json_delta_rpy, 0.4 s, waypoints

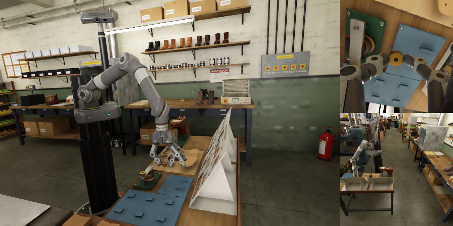R 641 252 914, 0 0 -100, 56 83 0, 22, tips 0 -24 175, 30 104 172, 0 21 178, -30 99 175. Base. Camera 1471 -145 1367, -86 46 -21, 49 87 -7

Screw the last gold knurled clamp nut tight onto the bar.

{"arm": {"position": {"x": -28.0, "y": -13.7, "z": 0.8}, "rotation": {"roll": -0.4, "pitch": 0.0, "yaw": 47.2}, "grip": 0.06, "thumb": {"thumb_x": 0.0, "thumb_y": 14.6, "thumb_z": -5.5}, "index": {"index_x": 0.0, "index_y": 4.1, "index_z": -1.7}, "middle": {"middle_x": 0.0, "middle_y": -22.4, "middle_z": -8.9}, "ring": {"ring_x": 0.0, "ring_y": 0.7, "ring_z": -0.4}}}
